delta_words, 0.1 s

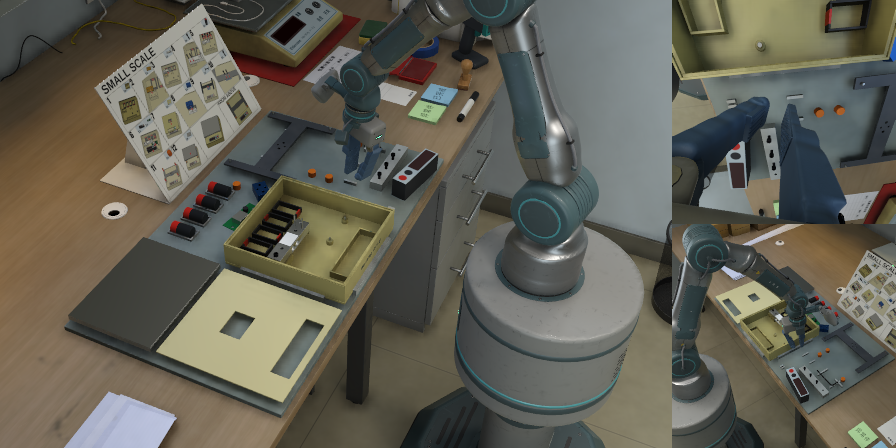R 47 1153 1496, -7 100 6, -68 -9 73, 20. Base. Camera 1259, 1 66 75, 100 -1 0

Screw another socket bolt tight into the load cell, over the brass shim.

R right 31 down 2 away 45 tipaway 1 ccw 6
